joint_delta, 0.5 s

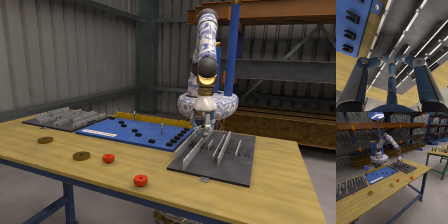R joints -19 42 -2 93 2 45 -74, 542 157 920, 0 0 -100, 0 100 0, 17, tips 0 -16 146, 14 9 146, -14 8 146. Torso joints 590. Base. Camera 1396 363 1207, -90 -38 -23, -39 92 3

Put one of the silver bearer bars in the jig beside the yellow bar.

R502518502503499479500501t500500501i500499500m501500500 B500500500
